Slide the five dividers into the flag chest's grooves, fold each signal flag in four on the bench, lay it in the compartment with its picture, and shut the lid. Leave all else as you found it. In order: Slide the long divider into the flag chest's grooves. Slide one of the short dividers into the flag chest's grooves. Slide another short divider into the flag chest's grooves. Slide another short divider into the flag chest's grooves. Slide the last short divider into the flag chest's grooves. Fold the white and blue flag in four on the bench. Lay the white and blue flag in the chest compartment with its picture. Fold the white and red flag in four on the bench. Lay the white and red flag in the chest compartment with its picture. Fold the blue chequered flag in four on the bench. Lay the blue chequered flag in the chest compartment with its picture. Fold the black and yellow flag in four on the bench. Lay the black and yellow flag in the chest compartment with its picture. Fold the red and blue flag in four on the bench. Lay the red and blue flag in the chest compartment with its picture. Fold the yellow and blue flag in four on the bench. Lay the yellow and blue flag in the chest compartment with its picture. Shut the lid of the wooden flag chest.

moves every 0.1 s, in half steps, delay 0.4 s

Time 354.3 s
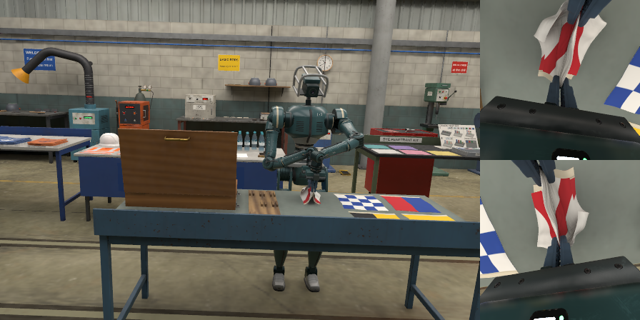C512 R613652786500599486400500494004e553629826 L615653761499599514600500506005e680578787

R489496490501468503500e460468463 L513496495499470502495
R487498489501468503500e463466466 L512496495499470502500
R488500488499470502500e462464468 L512498497498470504500
R491500487499470502500e467464468 L512500497498470504500
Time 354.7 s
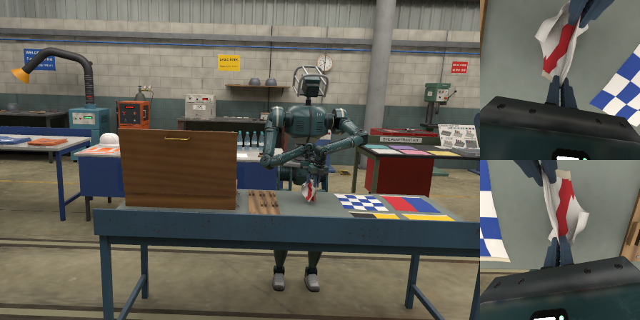C512 R611648784502599486403498474004e548626820 L618649760495599513597501526005e684576787

R491500487499470502500e469464472 L512500499498468504500
R489500486499468502500e475470479 L512500499499468502500
R489500486499470502500 L511500501499470502500
R491500487499470502500 L511500501499470502500
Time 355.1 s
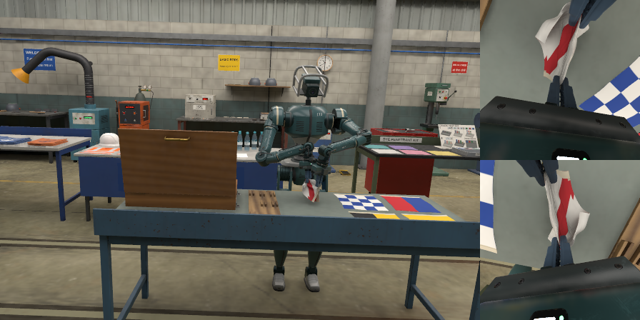C512 R609648781503599486412496453004e540618813 L620648760491599511588503546004e689576788

R493498483496470503500 L511500501498470504500
R493500483496470503500 L510500503498470504500
R493500483499470502500 L510500503499470502500
R493500483499470502500 L508498502497470501500
